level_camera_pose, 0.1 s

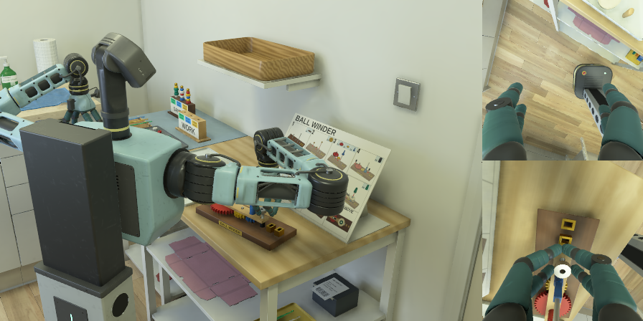R 80 733 1325, 1 100 0, -56 1 -83, 0, tips 18 -7 130, 19 6 130, -19 20 131, -19 -20 131. L -503 574 1545, 0 100 0, 88 0 -47, 112, tips 19 66 131, 19 -66 131, -19 -66 131, -19 66 131. Base. Camera 1620, 0 40 92, 100 0 0
R520683581501600500444501417000t500500500i500500500m500500500r500500500 L374643636500600500588500453112t500500500i500500500m500500500r500500500 B500500500

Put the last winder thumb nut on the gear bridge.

R520686581501600501444501417000t500501500i500497499m500495499r500505499
